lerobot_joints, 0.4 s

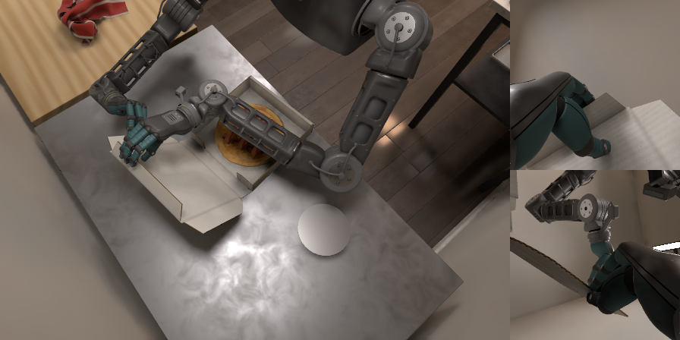R joints 30 22 -27 66 -35 78 30, 579 -76 964, 48 88 -4, -62 37 70, 0, tips 16 41 122, 18 54 124, 5 56 124, -14 56 123. L joints 44 21 -67 108 -44 -75 78, 616 15 1051, 87 5 -49, -49 -3 -87, 52, tips 15 -13 124, 21 -80 125, 4 -80 125, -13 -81 121. Torso joints 334. Base. Camera 649 450 1782, -26 -29 -92, -74 67 0
{"right_j1.pos": 29.9, "right_j2.pos": 22.1, "right_j3.pos": -27.2, "right_j4.pos": 66.2, "right_j5.pos": -34.8, "right_j6.pos": 78.0, "right_j7.pos": 30.3, "right_grip.pos": 0, "right_thumb_x.pos": 15.5, "right_thumb_y.pos": 40.8, "right_thumb_z.pos": 122.4, "right_index_x.pos": 18.2, "right_index_y.pos": 54.3, "right_index_z.pos": 124.1, "right_middle_x.pos": 4.5, "right_middle_y.pos": 55.7, "right_middle_z.pos": 124.1, "right_ring_x.pos": -13.7, "right_ring_y.pos": 56.1, "right_ring_z.pos": 123.4, "left_j1.pos": 44.5, "left_j2.pos": 21.2, "left_j3.pos": -66.8, "left_j4.pos": 107.6, "left_j5.pos": -43.9, "left_j6.pos": -74.8, "left_j7.pos": 77.8, "left_grip.pos": 54, "left_thumb_x.pos": 15.4, "left_thumb_y.pos": -13.0, "left_thumb_z.pos": 124.1, "left_index_x.pos": 20.7, "left_index_y.pos": -79.9, "left_index_z.pos": 125.1, "left_middle_x.pos": 3.7, "left_middle_y.pos": -80.3, "left_middle_z.pos": 125.3, "left_ring_x.pos": -12.9, "left_ring_y.pos": -80.6, "left_ring_z.pos": 121.3, "t1.pos": 333.8, "forward.pos": 0.0, "left.pos": 0.0, "turn_left.pos": 0.0}

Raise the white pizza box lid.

{"right_j1.pos": 29.9, "right_j2.pos": 22.1, "right_j3.pos": -27.2, "right_j4.pos": 66.4, "right_j5.pos": -34.7, "right_j6.pos": 77.7, "right_j7.pos": 30.5, "right_grip.pos": 0, "right_thumb_x.pos": 18.2, "right_thumb_y.pos": 64.8, "right_thumb_z.pos": 110.4, "right_index_x.pos": 19.6, "right_index_y.pos": 38.4, "right_index_z.pos": 116.7, "right_middle_x.pos": 4.0, "right_middle_y.pos": 52.3, "right_middle_z.pos": 122.4, "right_ring_x.pos": -13.6, "right_ring_y.pos": 55.5, "right_ring_z.pos": 123.2, "left_j1.pos": 41.1, "left_j2.pos": 21.9, "left_j3.pos": -70.5, "left_j4.pos": 105.9, "left_j5.pos": -54.8, "left_j6.pos": -75.1, "left_j7.pos": 84.6, "left_grip.pos": 49, "left_thumb_x.pos": 15.4, "left_thumb_y.pos": -14.2, "left_thumb_z.pos": 124.1, "left_index_x.pos": 20.7, "left_index_y.pos": -73.9, "left_index_z.pos": 125.1, "left_middle_x.pos": 3.7, "left_middle_y.pos": -78.6, "left_middle_z.pos": 125.3, "left_ring_x.pos": -12.9, "left_ring_y.pos": -76.4, "left_ring_z.pos": 121.3, "t1.pos": 333.9, "forward.pos": -0.1, "left.pos": 0.0, "turn_left.pos": 0.0}
